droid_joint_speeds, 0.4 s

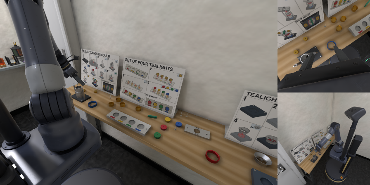R joints -59 29 101 -34 58 -84, 343 270 159, 38 -28 -88, -31 -94 16, 69. Torso joints 506. Base. Camera -91 -452 535, 73 46 -51, 54 -84 1

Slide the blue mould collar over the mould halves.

[-0.13, 0.45, 0.68, -1.45, -0.54, 1.93, 0.35, 0.000, 0.000, 0.000, 0.000]
